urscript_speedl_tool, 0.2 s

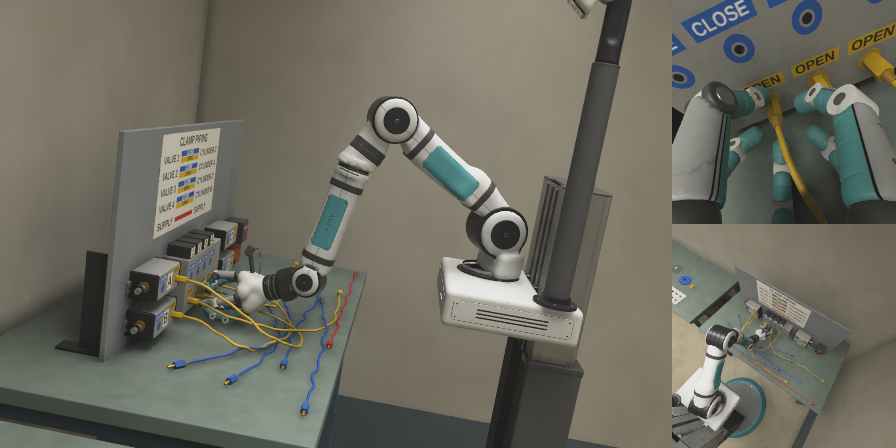R -225 522 1584, -90 38 21, 42 89 20, 43, tips 0 -34 149, 27 -9 147, 18 25 147, -17 19 146, -28 -7 145. Base. Camera 565, 3 19 98, 99 -15 0

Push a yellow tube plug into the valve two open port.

speedl(in_tool([0.002, 0.000, -0.011, 0.00, 0.00, 0.00]), a=5)
rq_move(186)
set_thumb([0.000, 0.013, -0.010])
set_index([0.000, 0.000, 0.000])
set_middle([0.000, 0.000, 0.000])
set_ring([-0.003, 0.007, -0.004])
set_little([0.000, 0.000, 0.000])
set_base([0.000, 0.000, 0.00])
